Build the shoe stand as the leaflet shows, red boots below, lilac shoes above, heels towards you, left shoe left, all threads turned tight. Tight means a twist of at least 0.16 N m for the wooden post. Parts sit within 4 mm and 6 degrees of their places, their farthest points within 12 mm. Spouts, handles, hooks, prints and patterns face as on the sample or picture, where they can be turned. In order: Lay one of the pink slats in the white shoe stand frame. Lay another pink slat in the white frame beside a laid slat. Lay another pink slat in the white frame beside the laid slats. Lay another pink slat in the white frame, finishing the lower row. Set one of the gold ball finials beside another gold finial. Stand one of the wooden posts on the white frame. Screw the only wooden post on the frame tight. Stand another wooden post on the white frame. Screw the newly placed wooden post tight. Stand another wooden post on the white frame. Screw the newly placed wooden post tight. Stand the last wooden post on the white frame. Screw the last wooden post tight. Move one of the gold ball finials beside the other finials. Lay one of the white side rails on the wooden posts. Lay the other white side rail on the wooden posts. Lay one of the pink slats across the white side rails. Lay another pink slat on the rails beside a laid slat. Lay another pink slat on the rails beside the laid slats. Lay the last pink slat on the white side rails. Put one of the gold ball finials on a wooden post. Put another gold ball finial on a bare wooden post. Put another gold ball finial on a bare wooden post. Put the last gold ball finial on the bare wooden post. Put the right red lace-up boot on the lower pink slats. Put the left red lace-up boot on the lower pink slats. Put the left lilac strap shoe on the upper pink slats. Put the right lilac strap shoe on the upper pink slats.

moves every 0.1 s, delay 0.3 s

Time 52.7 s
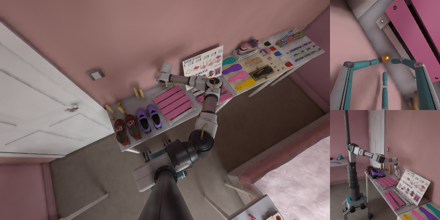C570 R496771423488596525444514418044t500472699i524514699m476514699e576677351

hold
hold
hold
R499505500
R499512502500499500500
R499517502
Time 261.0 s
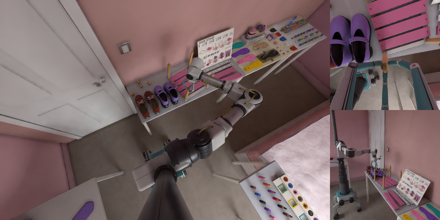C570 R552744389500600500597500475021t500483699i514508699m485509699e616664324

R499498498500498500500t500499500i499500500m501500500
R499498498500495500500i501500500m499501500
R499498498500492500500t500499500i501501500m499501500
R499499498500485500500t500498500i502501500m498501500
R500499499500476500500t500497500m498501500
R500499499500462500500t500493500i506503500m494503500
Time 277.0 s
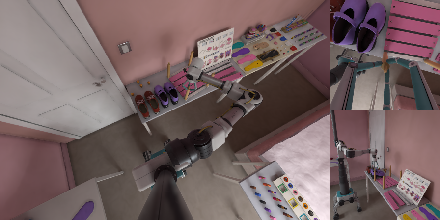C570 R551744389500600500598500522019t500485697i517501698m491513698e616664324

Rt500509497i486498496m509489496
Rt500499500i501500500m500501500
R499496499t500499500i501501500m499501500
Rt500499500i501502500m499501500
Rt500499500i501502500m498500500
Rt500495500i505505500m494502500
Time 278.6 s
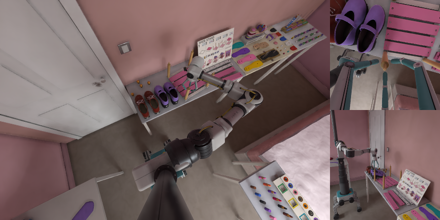C570 R552739389500600500598500521043t500472700i524514699m476514700e616663324

R476477507507491504500e498497503
R460490512508489505500e489505513
R447504518508488505500e480513522
R439515521508489504500
R437521522508490504500
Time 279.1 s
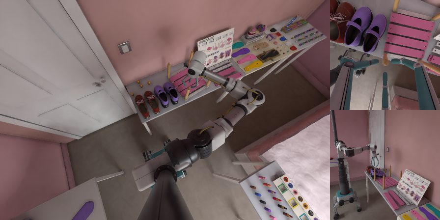C570 R547727391496600506596502528043t500472699i524514699m476514700e615662325

R436524521509490504500
R437526521509490504500
R437527521510490504500
R437527521510489504500
R437528521510489504500
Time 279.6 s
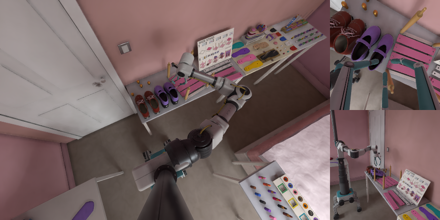C570 R525733399490598514591504542043t500472699i524514699m476514700e605670334

R437527521511489503500
R437527521511490503500e459525516
R437528521511490503500e458524514
R437528522511490503500e457523512
R437527522511490502500
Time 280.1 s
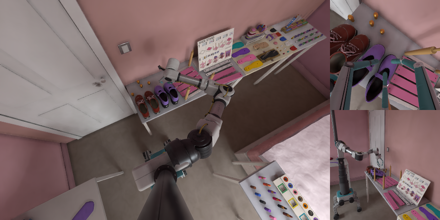C570 R496746411481595526582501557043t500472699i524514699m476514700e586684345

R437528521511490502500
R437527521512490502500
R437528521512490502500
R437528521512490502500e448519502
R437528521512491501500e445516501
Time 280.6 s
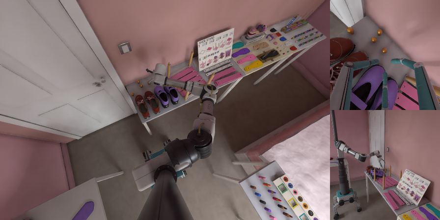C570 R470757421474590536574495567043t500472699i524514699m476514700e566693349

R438527522512491501500
R444527519512492501500
R453527516510493501500
R468526510507495501500
R482522505
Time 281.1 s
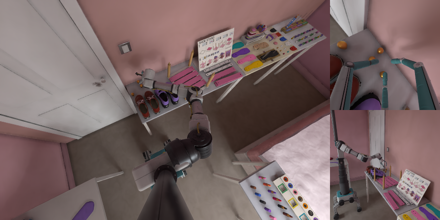C570 R444769431467583545564484575043t500472699i524514699m476514700e544700349

R493516501
R498508500
R500502500501500500500
hold
hold
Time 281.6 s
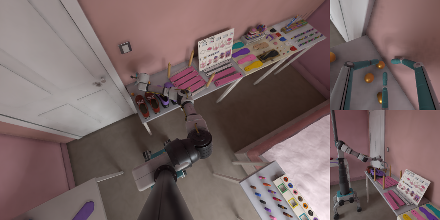C570 R434778435464579549560480577043t500472699i524514699m476514700e534704347

R500499498
R500500498
R499505500
R498511501
R497516501
R498518500
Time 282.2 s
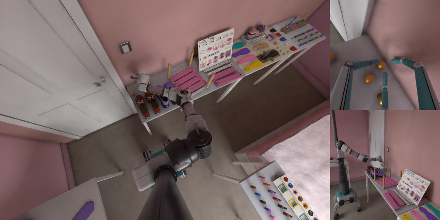C570 R434780435464579550560479577043t500472699i524514699m476514700e534705346

R499516499
R500513499e493503497
R500508498e495501499
hold
hold
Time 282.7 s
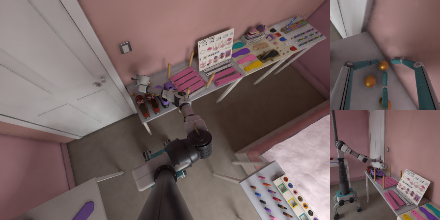C570 R434787436464579549560479577043t500472699i524514699m476514700e530707344

R500499499
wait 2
Rt500505500i495497500m505497500
Rt500511500i490495500m510494500
Rt500503499i496498499m504497499
Rt500507498i490494497m510494497
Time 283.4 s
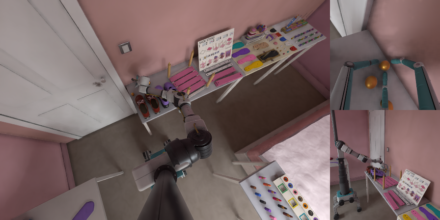C570 R434788436464579550560479577043t500472699i524514699m476514700e530707344

Rt500511497i486491495m514492495
Rt500512497i486492495m514492495
Ri486492495m514492495
hold
Ri486491495
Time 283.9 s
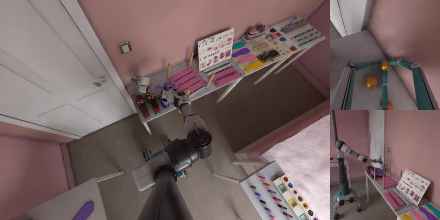C570 R434788436464579550560479577025t500480699i517510699m484509699e530707344

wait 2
R500491498
R500484498
R499477497
R498475493
R495475481
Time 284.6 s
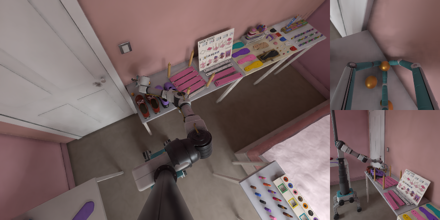C570 R434786436464579550560479577025t500481698i516510699m484509699e531707345

R493477468e517500502
R490485457e516505498
R489494454500501500500e512509495
R491507463e505511493
R494516475m515493495
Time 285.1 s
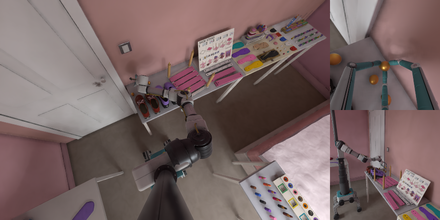C570 R432777428464579550560479577025t500481698i516510699m484509699e536706346

R497520487500500500500
R498519494
R499514497
R499509498t500511497i484492495
R500504500
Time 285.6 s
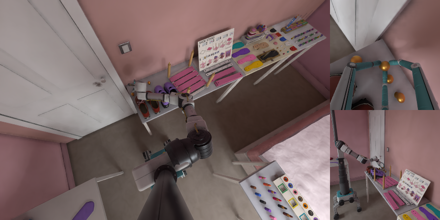C570 R429782418464579550561479577025t500481698i517510699m484509699e537710344

Rm515492495
R500500499i484490494m516492494
hold
hold
hold
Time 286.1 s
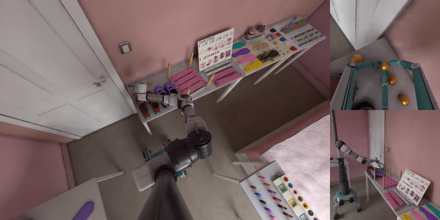C570 R429786418464579550560479577025t500481698i516510699m484509698e536711342

R500501499
R500504499
R500507499
R500507499
R499505498
R499502498
hold
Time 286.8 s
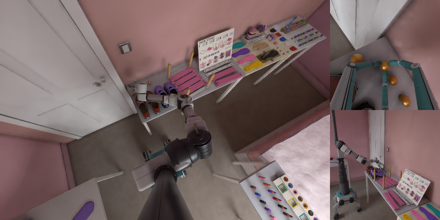C570 R429787418464579550560479577025t500481698i517510699m484509698e536712341

Ri483491494m515492495
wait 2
Rt500506499i491496498m507496498
R500499499t500499500i500499500m501500500
Ri501500500m499500500
R500499499t500498500i501501500m499501500
Rt500498500i501501500m498501500
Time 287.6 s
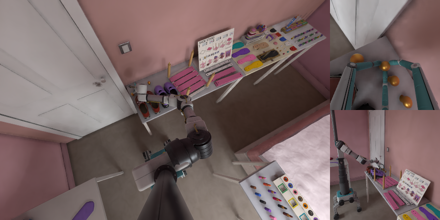C570 R429788418464579550560479577026t500481699i517510699m484510698e535713341

Rt500497500i502501500m497501500
Rt500497500i503502500m497502500
Rt500497500i503502500m496502500
Rt500497501m496502501
R502495496
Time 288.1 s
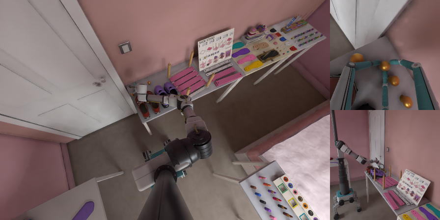C570 R429788418464579550560479577032t500477699i520511699m482511699e535713341

R505488491i501500500
R509480486t500499500e519495505
R511473482e524493506
R513465476e528491506
R515457469e532490505
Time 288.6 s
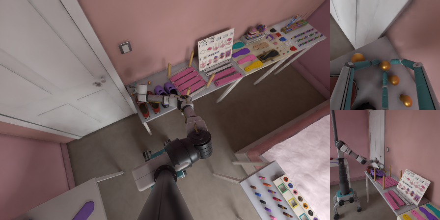C570 R430787416464579550560479577040t500473700i523513699m477514700e539712342

R517450463e534489505
R518446461e533488505
R517450464e528488505
R513459471e521489504
R509473479
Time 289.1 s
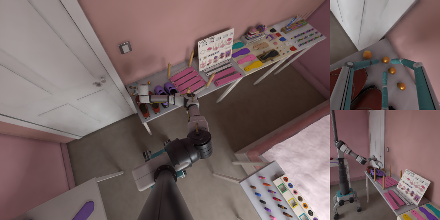C570 R436771406464579550560479577041t500473700i523513699m477514700e551709344

R504485488
hold
R500497498
hold
hold
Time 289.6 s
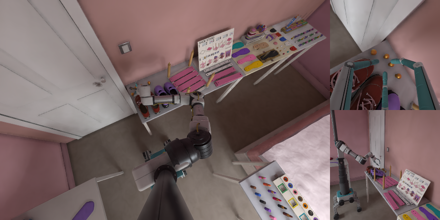C570 R440758396464579550560479577041t500473700i523513699m477514700e556706345

B500499500
B500493500
B499485500
B499476500
B498468500
